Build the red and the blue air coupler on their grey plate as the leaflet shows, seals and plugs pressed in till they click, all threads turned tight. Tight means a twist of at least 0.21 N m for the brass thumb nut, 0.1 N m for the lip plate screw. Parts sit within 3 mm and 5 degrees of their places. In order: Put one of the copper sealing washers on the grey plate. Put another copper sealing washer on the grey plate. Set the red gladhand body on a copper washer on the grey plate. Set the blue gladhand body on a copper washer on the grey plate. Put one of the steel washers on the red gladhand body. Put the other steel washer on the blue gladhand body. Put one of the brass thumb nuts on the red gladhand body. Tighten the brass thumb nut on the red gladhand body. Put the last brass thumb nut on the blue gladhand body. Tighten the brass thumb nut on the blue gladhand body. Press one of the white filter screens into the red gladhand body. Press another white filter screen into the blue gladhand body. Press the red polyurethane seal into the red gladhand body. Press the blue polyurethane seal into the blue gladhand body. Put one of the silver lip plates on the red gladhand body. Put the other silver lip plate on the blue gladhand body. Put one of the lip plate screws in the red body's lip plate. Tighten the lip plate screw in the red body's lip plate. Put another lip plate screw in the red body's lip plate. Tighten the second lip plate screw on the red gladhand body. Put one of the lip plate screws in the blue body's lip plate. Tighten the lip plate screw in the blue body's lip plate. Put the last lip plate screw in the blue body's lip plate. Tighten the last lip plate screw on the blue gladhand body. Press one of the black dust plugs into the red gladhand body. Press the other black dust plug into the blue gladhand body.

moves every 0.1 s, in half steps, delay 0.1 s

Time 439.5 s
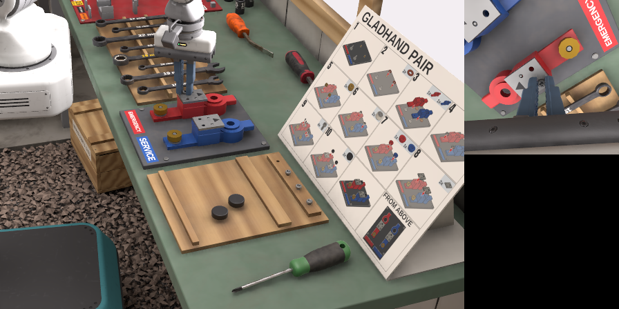C534 R486680565500600501407500537009e432548586

R498500498500544500500
R498500498500542500500
R498500498500542502500
R498500498500546502500
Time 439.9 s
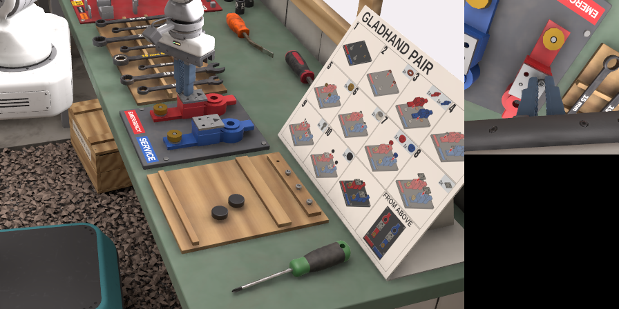C534 R486680565501600500425500566009e432549586

R498500498500572500500
R498500498500602500500
R498500498500618502500
R498500498500622502500
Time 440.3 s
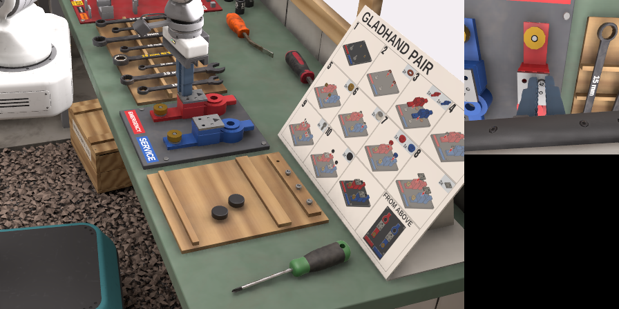C534 R486680565501600500463500593009e432548586

R498500500500622500500
R498500500502622500500
R498500500502620500500
R498500500502620500500
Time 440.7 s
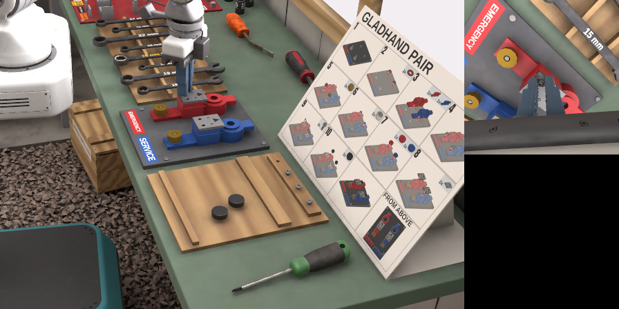C534 R486680565501600500557499582009e432548586

R498500500502620500500
R498500500502622502500
R498500500502622502500
R498500500500616500500
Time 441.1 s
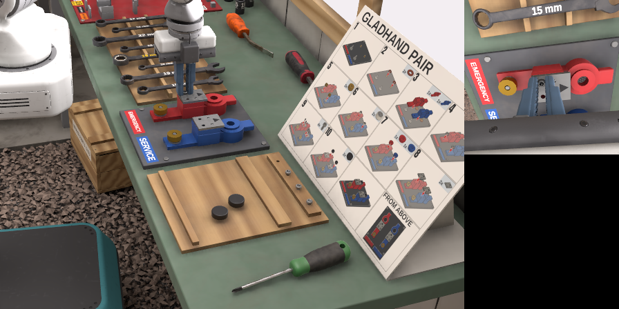C534 R486680565500600500600500509009e432549586

R498500500500588500500
R498500500500558500500
R498500500500544500500
R498500500500540500500
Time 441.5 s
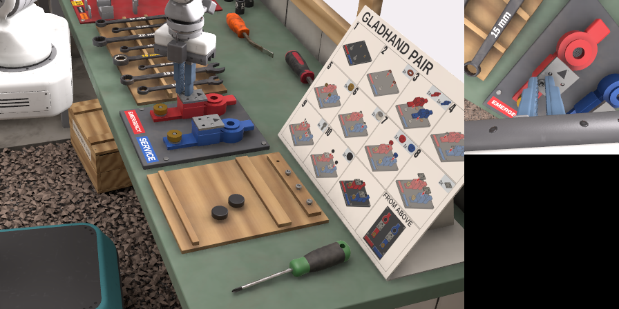C534 R486680565500600500590500456009e432549586

R498500500502540500500
R498500500502546500500
R498500500500572500500
R498500500500600502500
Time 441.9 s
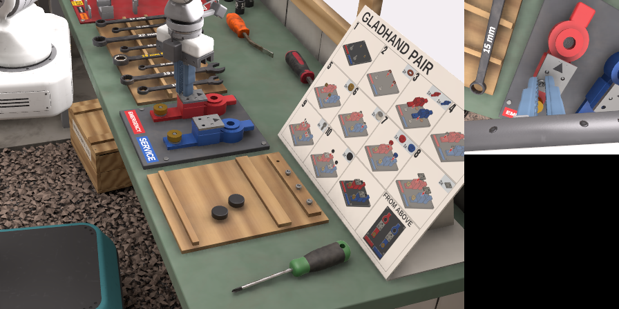C534 R486680565501600500567500426009e432548586

R500500500502616502500
R500500500502612500500
R500500500500572500500
R500500500500464500500
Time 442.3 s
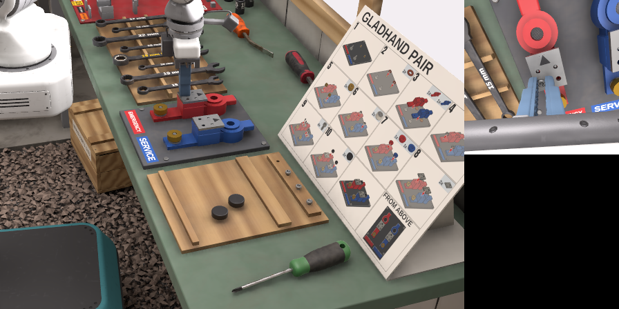C534 R486680565501600501497501400009e432549586

hold
hold
hold
hold
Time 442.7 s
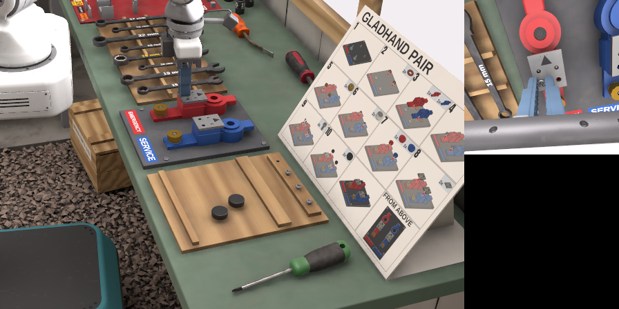C534 R486680565500600501520501402009e432549586

R500500500500500500510
R500500500500500500505
hold
hold
R500500500500484500500
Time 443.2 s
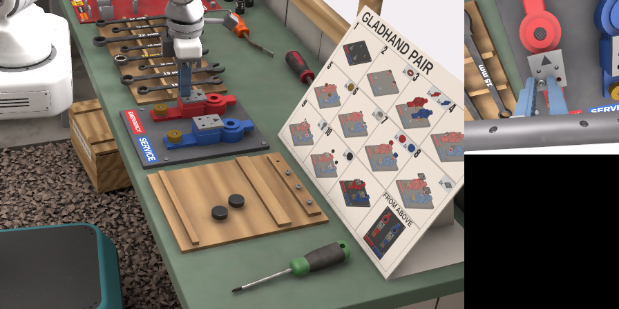C534 R486680565500600501520501402014e432549586

R500500500498450500500
R500500500498422500500
R500500500500412500500
R498500500500412500500
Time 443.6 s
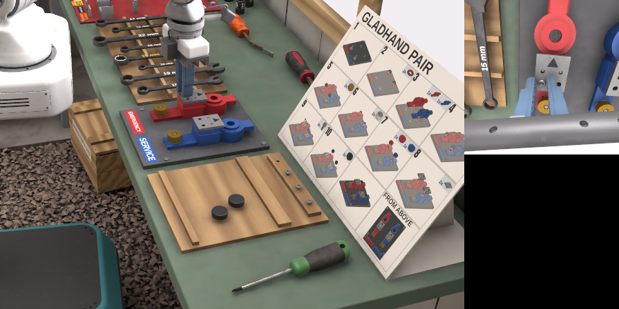C534 R486680565500600500562500422014e432549586

R500500500500412500500
R500498500500428500486
R500498500500462500500
R500500500500488500500
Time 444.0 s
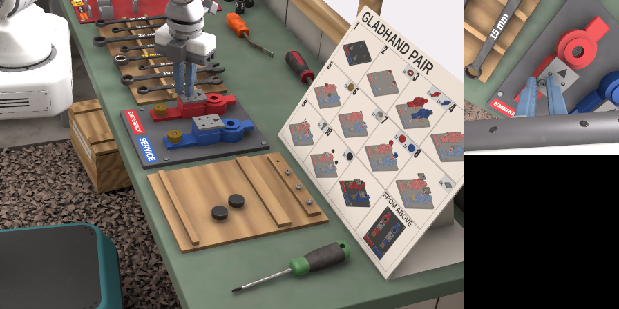C534 R486680565500600500592500460010e432549586

hold
R498500500500516500500
R498500500500550500500
R498500500500576500500
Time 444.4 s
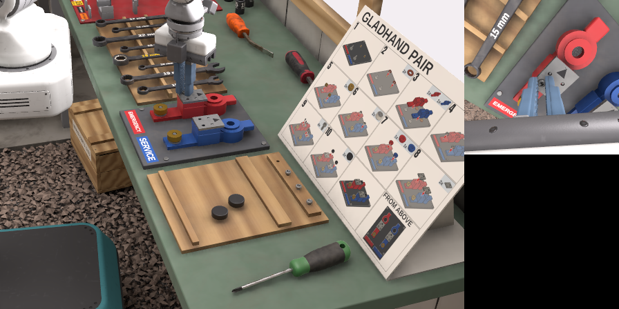C534 R486680565500600500585500447009e432549586

R498500500500586500500
R500500500500588500500
R500500500502586500500
R500500500502586500500
